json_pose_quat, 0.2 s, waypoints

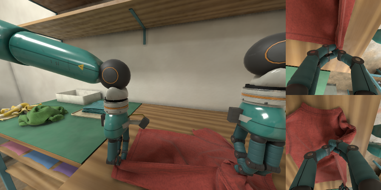R 427 -140 79, -6 -1 -100, -100 2 6, 0, tips 0 -5 144, 12 -4 143, -12 4 146. L 387 159 43, -4 0 -100, -98 -18 4, 0, tips 0 6 143, 12 0 145, -12 3 143. Base. Head 18 14. Camera 197 28 287, 92 29 -24, 30 -95 0
{"right": {"position": [0.427, -0.140, 0.079], "rotation": [0.022, 0.700, -0.714, -0.017], "gripper": 0.000, "thumb": [0.000, -0.005, 0.144], "index": [0.012, -0.004, 0.143], "middle": [-0.012, 0.004, 0.146]}, "left": {"position": [0.387, 0.159, 0.043], "rotation": [0.012, 0.766, -0.642, -0.015], "gripper": 0.000, "thumb": [0.000, 0.006, 0.143], "index": [0.012, 0.000, 0.145], "middle": [-0.012, 0.003, 0.143]}, "base": [0.000, 0.000, 0.000], "head": [0.305, 0.247]}

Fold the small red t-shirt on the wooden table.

{"right": {"position": [0.443, -0.140, 0.068], "rotation": [0.038, 0.723, -0.688, -0.034], "thumb": [0.000, 0.017, 0.130], "index": [0.012, -0.016, 0.136], "middle": [-0.012, -0.016, 0.135]}, "left": {"position": [0.393, 0.159, 0.039], "rotation": [0.024, 0.766, -0.642, -0.028], "thumb": [0.000, -0.015, 0.130], "index": [0.012, 0.017, 0.135], "middle": [-0.012, 0.016, 0.135]}}
